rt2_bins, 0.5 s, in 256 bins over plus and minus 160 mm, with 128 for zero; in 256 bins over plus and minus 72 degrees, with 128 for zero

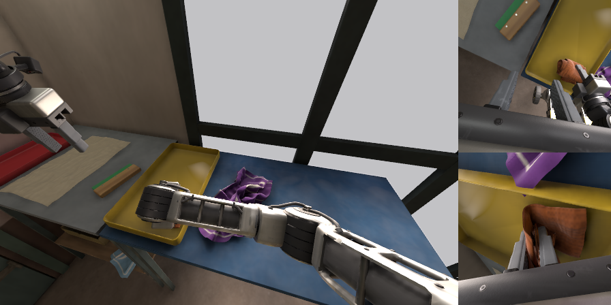R 413 178 33, 52 18 -84, -85 4 -52, 13. L 403 350 273, 20 0 -98, 0 -100 0, 50. Base. Head 0 39. Camera 125 0 479, 78 0 -63, 0 -100 0

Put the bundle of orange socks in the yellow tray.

0 128 127 128 128 128 128 191 128 128 128 128 128 128 140 128 128 128 128 128
